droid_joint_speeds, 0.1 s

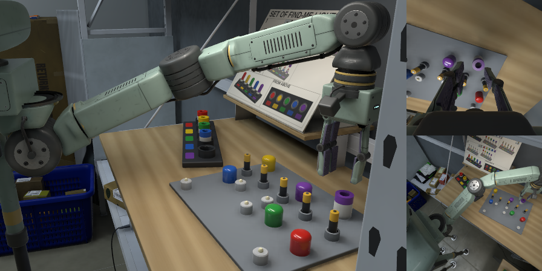R joints -1 114 89 50 71 106 98, 791 -277 100, -1 0 -100, 50 -87 -1, 43. Torso joints 570. Base. Camera 426 -827 376, 19 92 -33, 98 -20 -1

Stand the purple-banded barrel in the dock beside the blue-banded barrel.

[-0.05, -0.08, 0.01, 0.14, 0.03, -0.11, -0.07, 0.64, 0.000, 0.000, 0.000, 0.00]
